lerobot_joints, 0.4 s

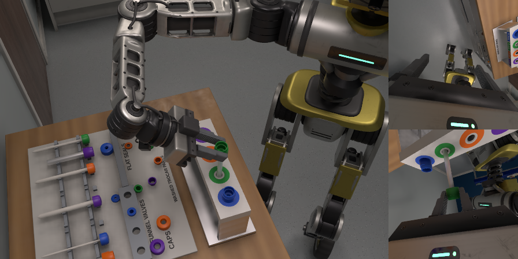R joints 100 66 -100 93 -28 88 -90, 380 -214 229, -36 77 -53, -91 -42 0, 29. L joints 151 40 -109 108 140 -98 64, 307 149 382, 0 0 -100, 0 -100 0, 110. Torso joints 421. Base. Camera 848 -81 910, -57 -23 -79, -37 93 0
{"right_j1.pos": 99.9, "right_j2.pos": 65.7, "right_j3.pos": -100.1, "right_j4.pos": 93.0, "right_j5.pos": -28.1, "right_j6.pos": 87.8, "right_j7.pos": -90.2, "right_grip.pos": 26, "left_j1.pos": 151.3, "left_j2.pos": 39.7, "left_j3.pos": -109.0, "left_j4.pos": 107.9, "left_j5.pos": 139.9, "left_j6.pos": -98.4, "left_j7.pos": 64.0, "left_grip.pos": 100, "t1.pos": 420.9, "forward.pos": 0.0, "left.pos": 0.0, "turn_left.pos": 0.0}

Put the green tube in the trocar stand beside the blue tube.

{"right_j1.pos": 98.6, "right_j2.pos": 65.7, "right_j3.pos": -100.3, "right_j4.pos": 92.9, "right_j5.pos": -28.7, "right_j6.pos": 87.2, "right_j7.pos": -91.3, "right_grip.pos": 0, "left_j1.pos": 151.2, "left_j2.pos": 39.6, "left_j3.pos": -109.0, "left_j4.pos": 107.9, "left_j5.pos": 139.9, "left_j6.pos": -98.4, "left_j7.pos": 64.0, "left_grip.pos": 100, "t1.pos": 420.8, "forward.pos": -0.2, "left.pos": 0.0, "turn_left.pos": 0.0}
